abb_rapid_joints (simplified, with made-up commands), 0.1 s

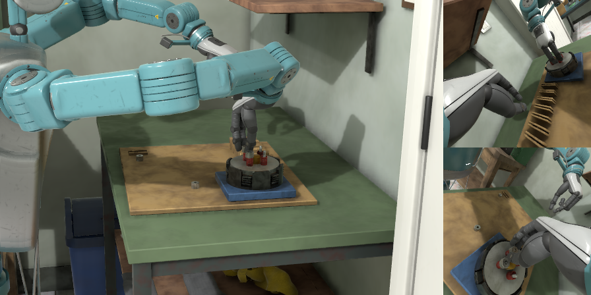R joints 130 58 -111 85 136 -73 -66, 554 -280 104, -1 0 -100, 6 100 0, 16, tips 14 31 124, 24 61 126, 7 62 125. L joints 132 17 -107 83 -73 33 -170, 625 -66 175, 14 -21 -97, -53 81 -26, 1, tips 16 -35 124, 16 -59 125, 7 -43 74. Torso joints 138. Base. Camera -154 -1614 561, 42 86 -29, 90 -44 1
T_ROB_R: MoveAbsJ [130.2,57.6,-111.2,85.5,135.8,-72.6,-66.3], v10, fine, tool0;
T_ROB_R: g_MoveTo 15.6;
T_ROB_R: Set_thumb [14.1,31.1,124.0];
T_ROB_R: Set_index [23.8,61.1,125.7];
T_ROB_R: Set_middle [6.6,62.5,125.5];
T_ROB_L: MoveAbsJ [132.2,16.7,-106.5,83.2,-73.2,33.0,-170.0], v10, fine, tool0;
T_ROB_L: g_MoveTo 0.9;
T_ROB_L: Set_thumb [15.7,-35.0,124.2];
T_ROB_L: Set_index [15.7,-58.6,125.4];
T_ROB_L: Set_middle [6.5,-43.2,74.5];
Set_torso [138.4];
Set_base [0.0,0.0,0.0];

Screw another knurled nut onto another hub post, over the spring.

T_ROB_R: MoveAbsJ [130.4,57.6,-111.0,85.1,135.9,-73.2,-66.3], v20, fine, tool0;
T_ROB_R: g_MoveTo 18.5;
T_ROB_R: Set_thumb [14.7,28.8,124.4];
T_ROB_R: Set_index [23.8,60.8,125.7];
T_ROB_R: Set_middle [6.7,62.1,125.5];
T_ROB_L: MoveAbsJ [132.2,16.6,-106.6,83.2,-73.3,33.0,-169.9], v10, fine, tool0;
T_ROB_L: g_MoveTo 1.4;
T_ROB_L: Set_thumb [15.6,-34.4,124.3];
T_ROB_L: Set_index [15.6,-58.7,125.4];
T_ROB_L: Set_middle [6.8,-43.3,74.0];
Set_base [-0.2,0.0,0.0];
